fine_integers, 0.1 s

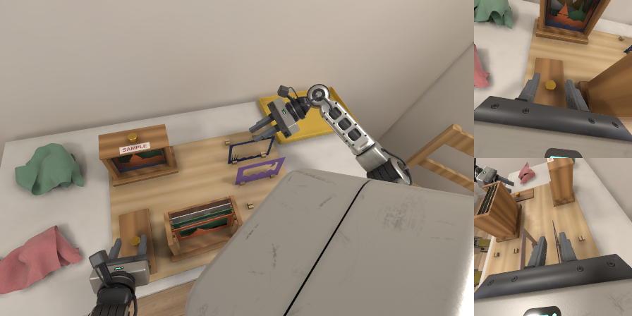R 532 -234 156, 17 81 -57, 98 -21 0, 26. L 423 203 75, 77 -28 -57, -35 -94 0, 50. Base. Camera 185 101 737, 43 -34 -84, -50 -86 10
53168,-23365,15576,-18337,-14814,-9648,2591,42302,20309,7492,26079,-4688,13640,4997,0,0,0

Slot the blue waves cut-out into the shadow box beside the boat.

53161,-23465,14377,-18352,-14811,-9646,2591,42297,20335,7508,26080,-4688,13639,4997,-5,1,0
